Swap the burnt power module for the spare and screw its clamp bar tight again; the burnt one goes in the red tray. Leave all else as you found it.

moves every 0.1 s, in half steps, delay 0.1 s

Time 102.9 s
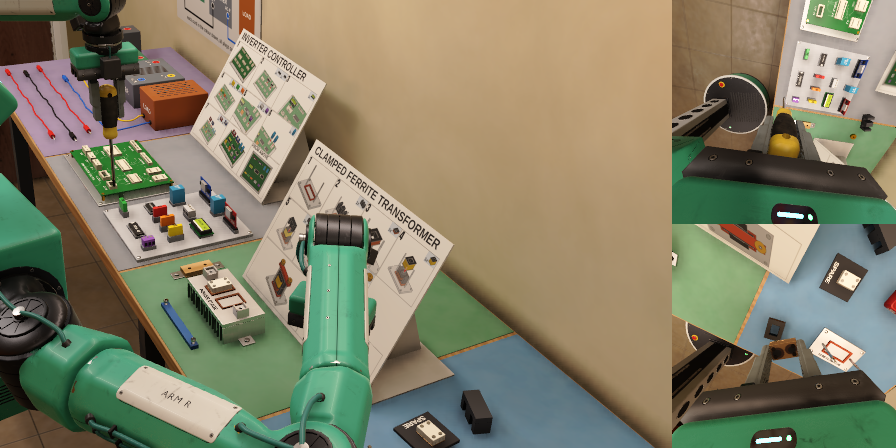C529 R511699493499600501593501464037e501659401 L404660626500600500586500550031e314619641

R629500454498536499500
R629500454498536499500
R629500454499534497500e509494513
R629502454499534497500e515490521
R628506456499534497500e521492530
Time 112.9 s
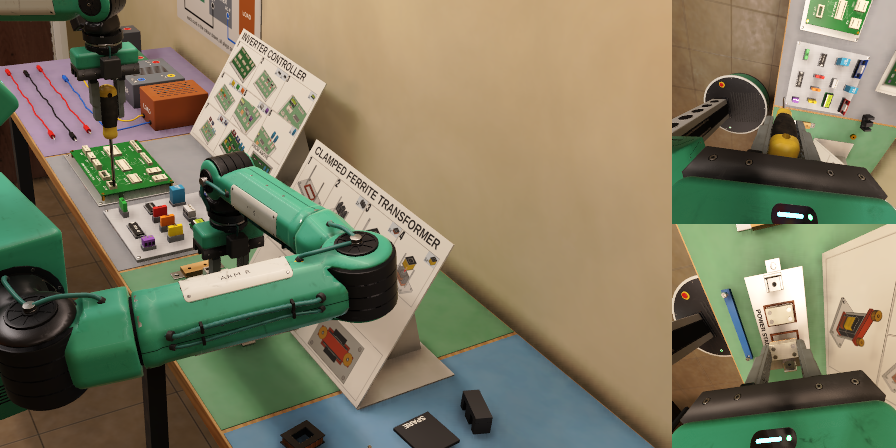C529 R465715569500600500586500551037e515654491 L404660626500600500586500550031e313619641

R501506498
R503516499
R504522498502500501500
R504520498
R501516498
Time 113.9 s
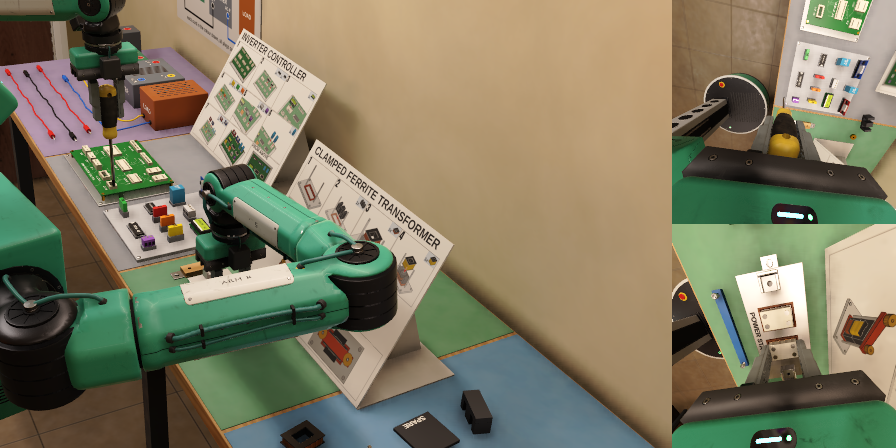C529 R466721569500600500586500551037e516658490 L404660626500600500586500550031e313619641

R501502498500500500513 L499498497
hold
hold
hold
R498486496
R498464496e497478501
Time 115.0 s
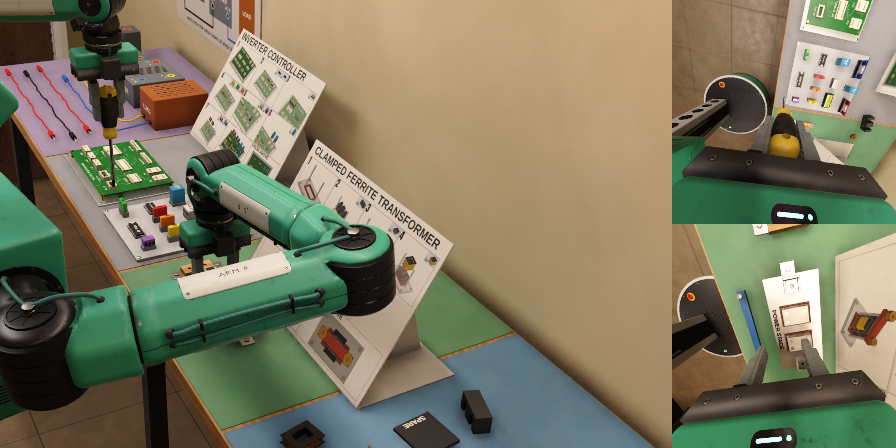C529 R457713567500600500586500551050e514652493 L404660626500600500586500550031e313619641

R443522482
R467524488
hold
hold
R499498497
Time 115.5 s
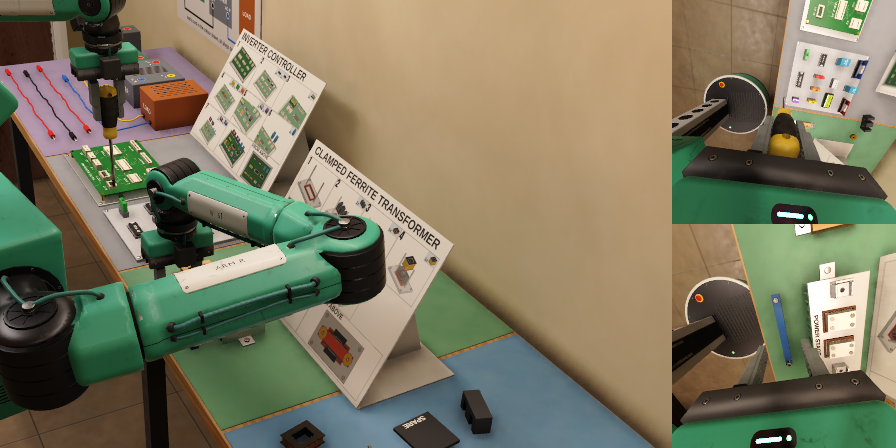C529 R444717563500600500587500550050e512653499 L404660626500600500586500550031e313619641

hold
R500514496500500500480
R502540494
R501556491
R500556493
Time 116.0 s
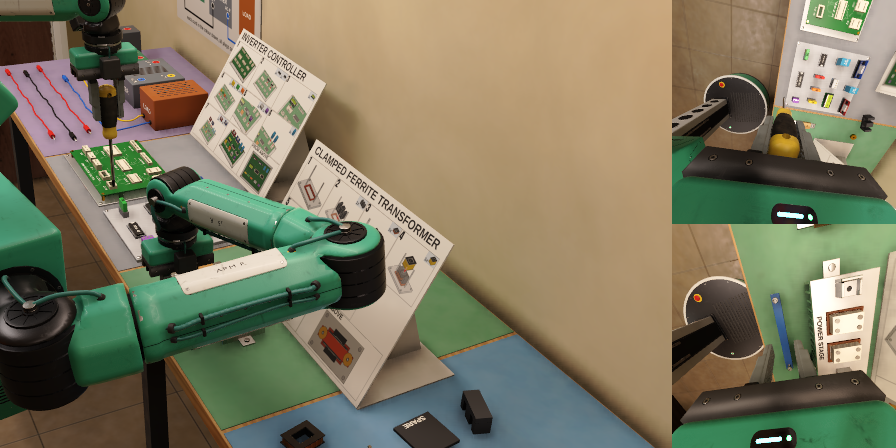C529 R444722562500600500587500550030e512656499 L404660626500600500586500550031e313619641

R500546496
R499534497
R499520497
hold
hold
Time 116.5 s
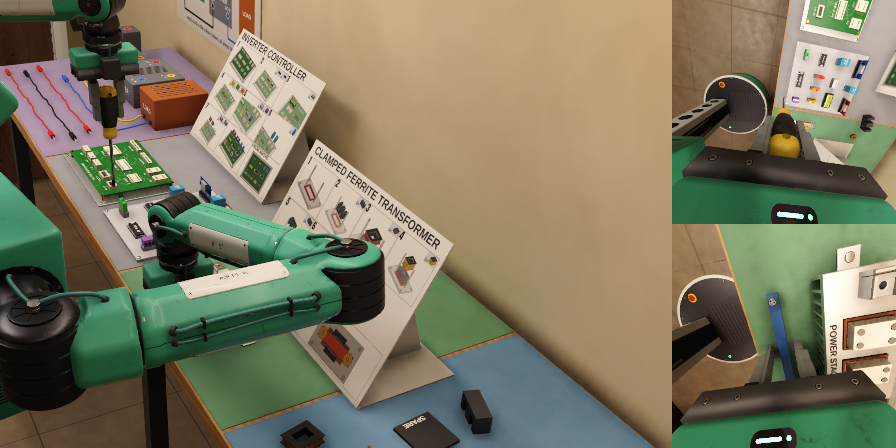C529 R444732562500600500587500550030e512662500 L404660626500600500586500550031e313619641

hold
hold
hold
R502500494
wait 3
R499478497e497482501
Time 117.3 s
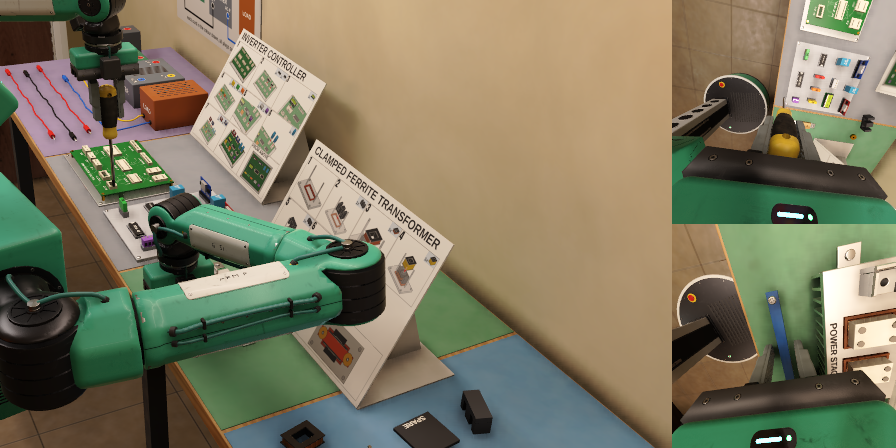C529 R444732561500600500587500550030e512663499 L404660626500600500586500550031e313619641

R499458497
R498446499
R499444497
R499450497
R499458497
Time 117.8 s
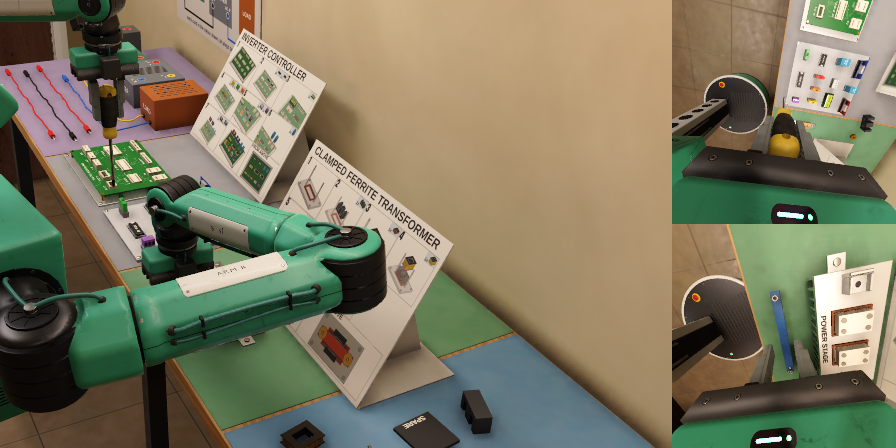C529 R444722561500600500587500550030e512656498 L404660626500600500586500550031e313620641

R499474497
hold
hold
hold
hold
R498526503
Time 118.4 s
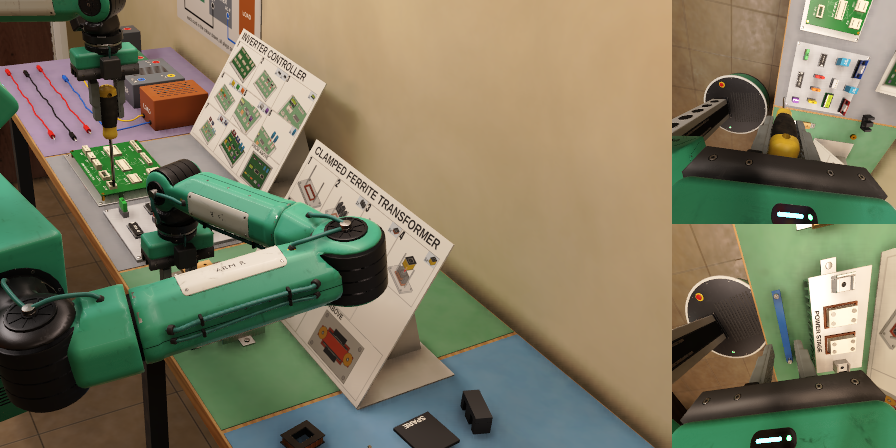C529 R444717561500600500587500550030e512653498 L404660626500600500586500550031e313620641

R496552507501498498500
R496562507
R498554503
R500540500
R499528497
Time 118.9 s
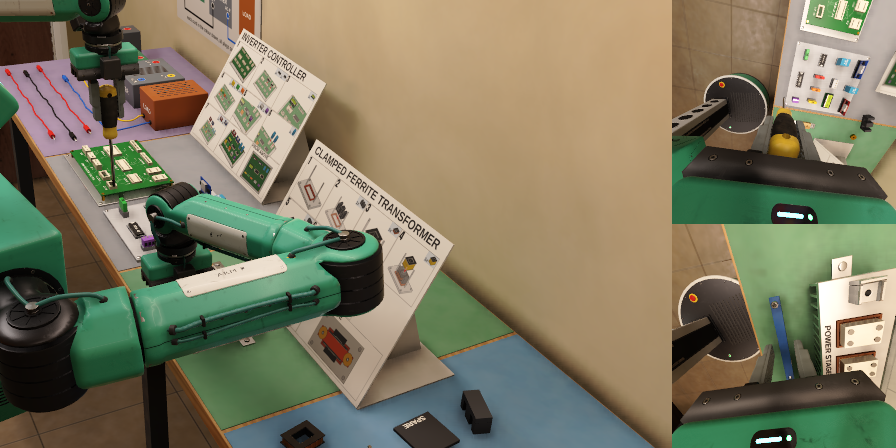C529 R444729563500600500586500551030e512660501 L404660626500600500586500550031e313620641

R499514497
hold
hold
R499498497500500500470
hold
hold
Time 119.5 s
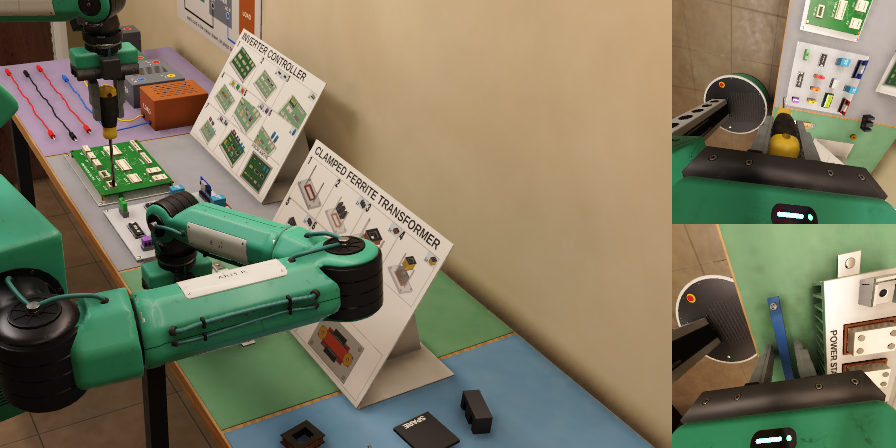C529 R444732563500600500586500551019e512662501 L404660626500600500586500550031e313620641

hold
R500494500
R500472500
R499448497e502466494
R499430497e499456494
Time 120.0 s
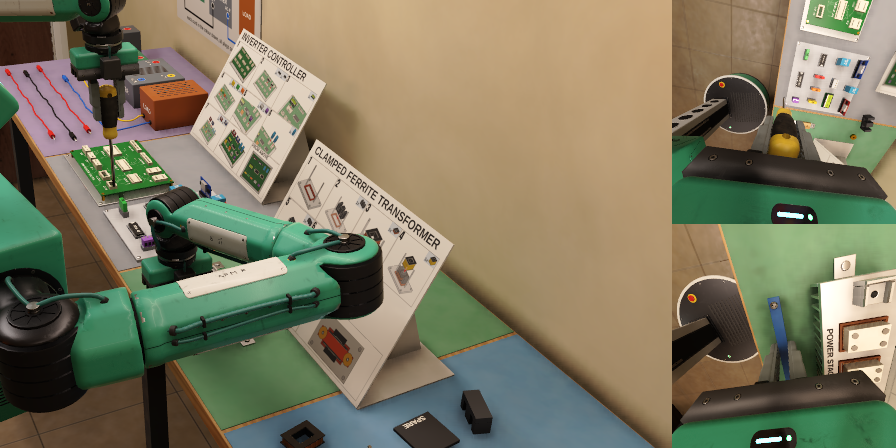C529 R444728563500600500586499551013e512661501 L404660626500600500586500550031e313620641

R503426499e502456489
R521428508
R544434521499500502500
R564458534
R575484539
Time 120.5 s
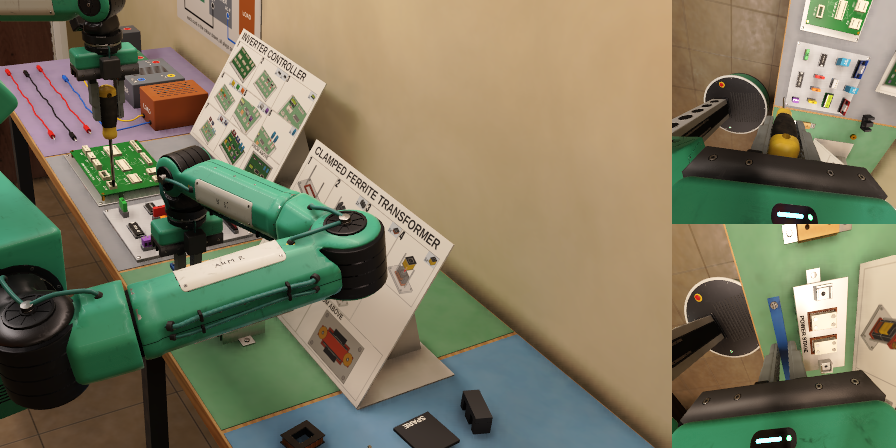C529 R450711567500600500586500551013e512651498 L404660626501600500586500550031e313619641

R568508534
R552518526
R527514513
hold
R499498497
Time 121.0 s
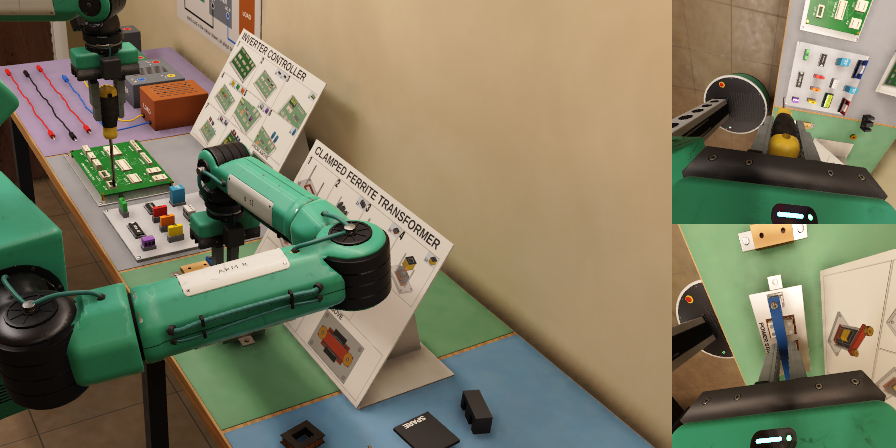C529 R463713574500600499586501551013e513653496 L404660626500600500586500550031e313619641

hold
hold
R499504497
R499514497502502501500
R499518497
R499514497
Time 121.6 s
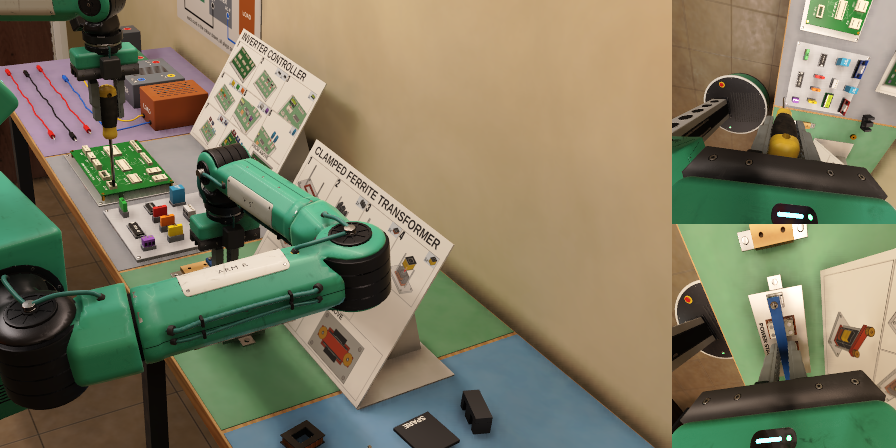C529 R463714574500600500586500550013e513654495 L404660626500600500586500550031e313619641

R499510497
R499508497
R498508496
R499508497
hold
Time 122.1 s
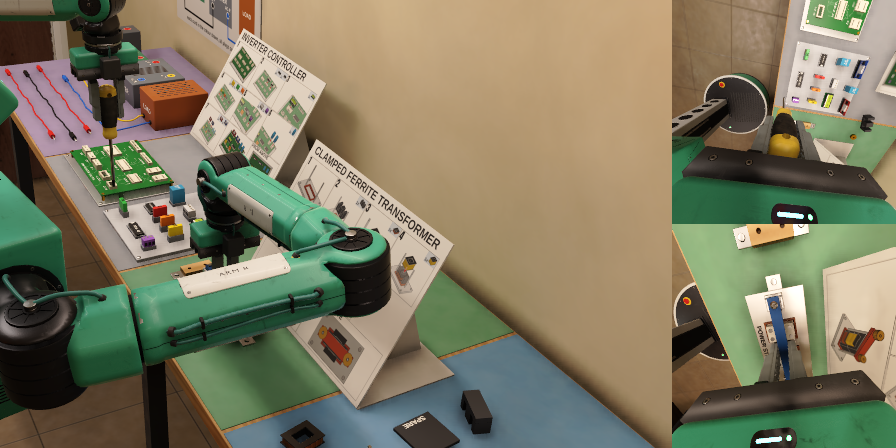C529 R463718574499600501587500550013e514656495 L404660626500600500586500550031e313619641

hold
R501502498500500500517
hold
R499502497
hold
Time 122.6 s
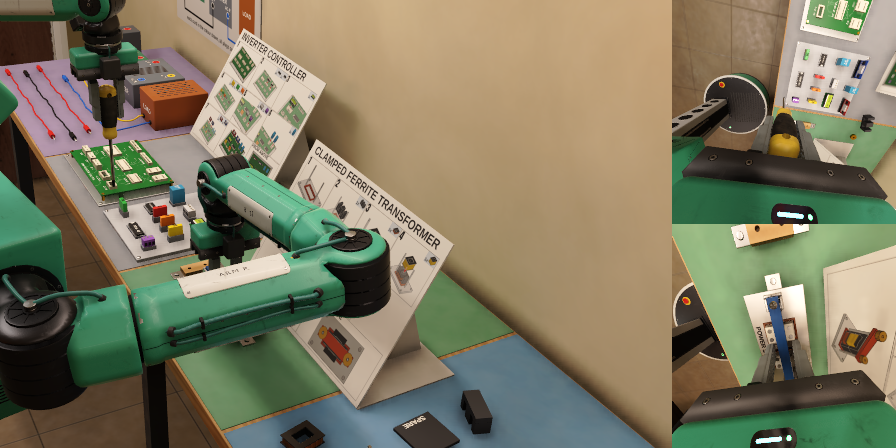C529 R463719574500600500587500550030e513656496 L404660626500600500586500550031e313619641

hold
R499480497 L509496489500498500500
R499454497 L523498479500496500500
R502424494e497460493 L540498466500494500500
R505406489e496450488 L555498455500492500500
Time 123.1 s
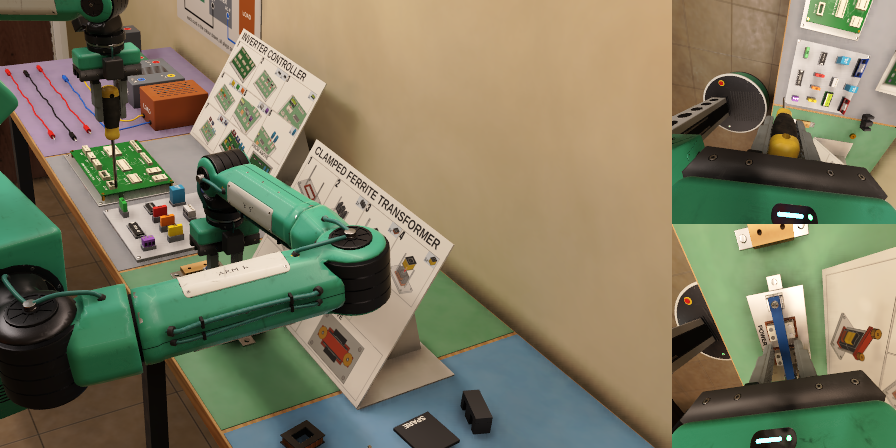C529 R463715574500600500587500550030e513654495 L406660625500600499586500552031e316617641

R515402469e503446462 L565496447500490500500
R528408445e511460438 L568498442501490498500
R543426418e519474410 L569498440501490498500
R554452401500498500500e521492393 L572498439500490500500
R556476394e520504380 L573498442500488500500
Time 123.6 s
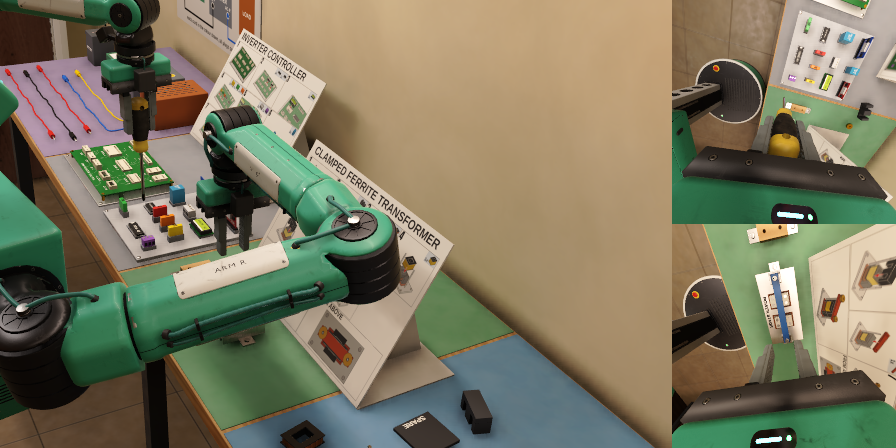C529 R468692564500600500587500550030e515643483 L422660612500600500581500558031e333606637

R558490390500500500500e514514374 L573498442500488500500
R558496390e507520369 L570500443501490498500
R558500390e498524373 L568506442501490498500
R557500392e490526375 L569514444500490500500
R557500392e481526374 L566522449498490499500
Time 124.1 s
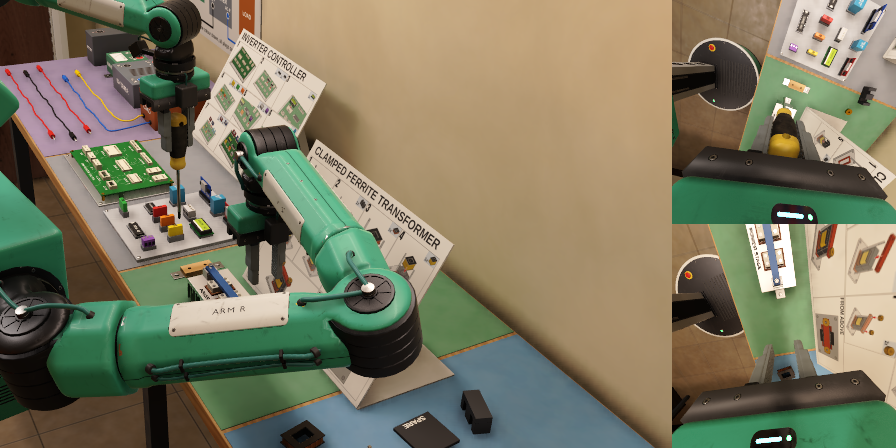C529 R484689536500600501587500550030e518646450 L441661598500600500575500566031e355598629

R556500394 L549534460498490499500
R554498397 L530542472501492498500
R543498414 L511544486501494498500
R532498435 L502538494
R518498464 L496522502e511504502
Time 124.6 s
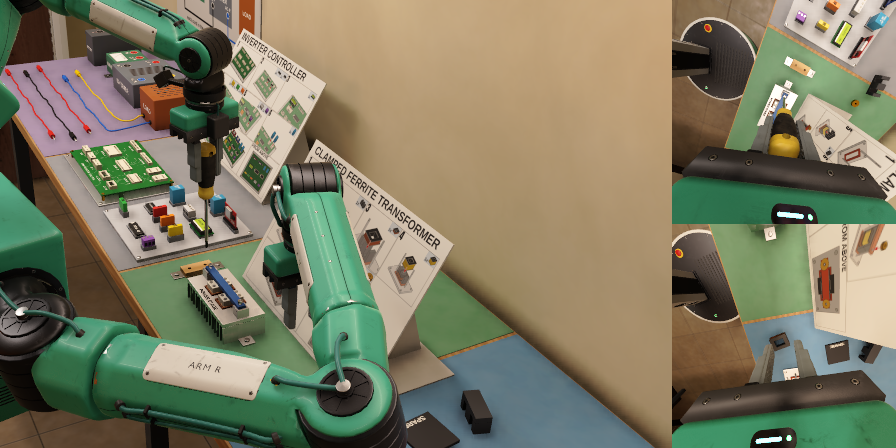C529 R499689510499600501587500550030e511654419 L453670588500600500570500572031e370597624

L498508503e506500499
R498498499
L497498501
hold
hold
L494498501
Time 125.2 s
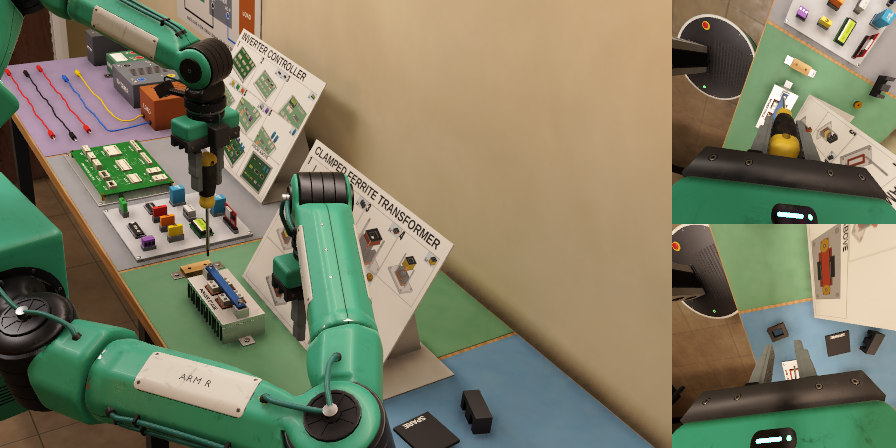C529 R501689505500600500587500550030e509655414 L454673588500600500569500572031e370598624

R495498504 L493498503
hold
hold
hold
L497498501500502500500
L497500501500512500500
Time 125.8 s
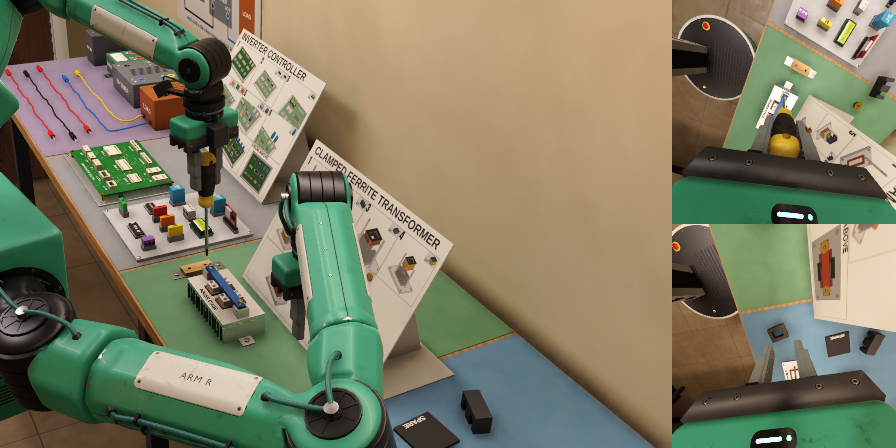C529 R501689505500600500587500550030e509655415 L453673589500600500569500572031e370598625

L498500499500526500500
L501500498500544500500
L501502498500560500500e511526519
L500504500498578499500
L500506500498592499500e514536526
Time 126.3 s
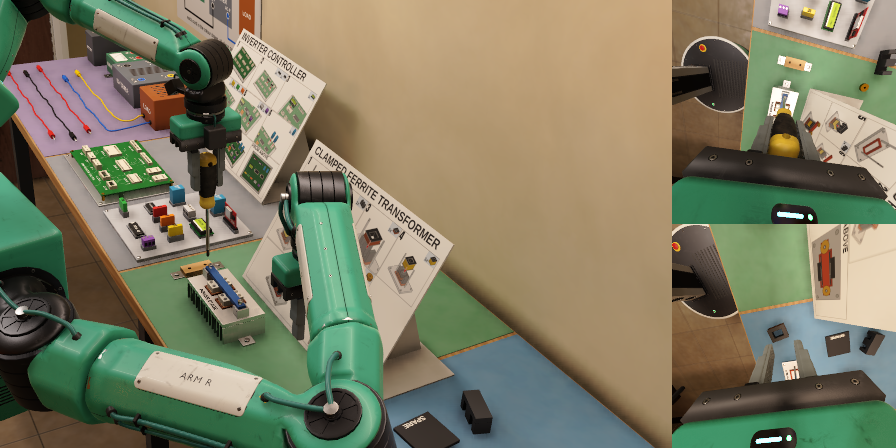C529 R501690505500600500587500550030e509655415 L454674589500600500587500549031e371602628

L506506499499594502500
L504504498500588500500
L502504497500574500500
L499502502498558499500e509522513
L498506499500534500500
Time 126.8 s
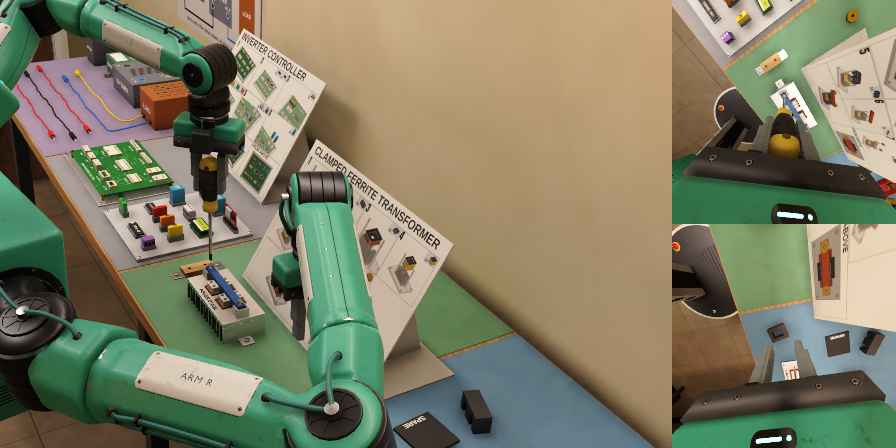C529 R501690505500600500587500550030e509655415 L455675588500600500597500474031e375611634

L498510499500514500500
L498512499
L497510501
hold
hold
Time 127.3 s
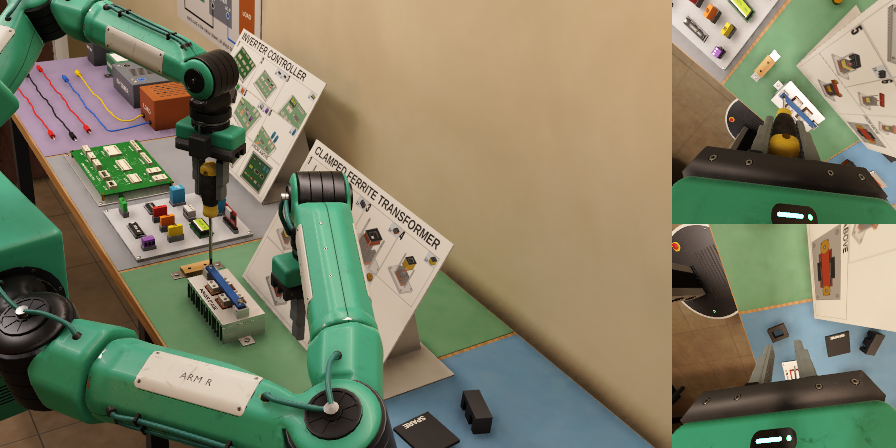C529 R501689505500600500587500550030e509655415 L455678588499600500591501459031e376612634

hold
L496504502498546499500
L497504501498594499500e509536520
L497504501498616499500
L499504502498618499500e511542519
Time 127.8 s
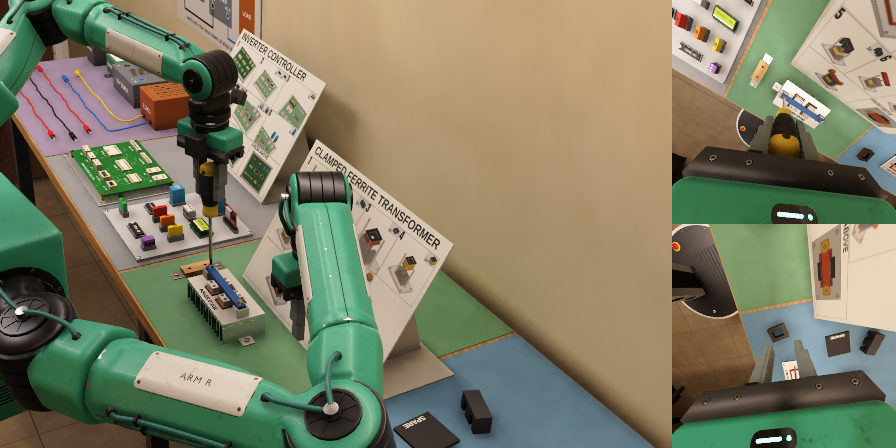C529 R501690505500600500587500550030e509655415 L455678588500600500574500433031e377616636

L497504501498618499500
L499504502498618499500e511540516
L499504502498618499500
L499504502498618499500e512538515
L500504500498620499500
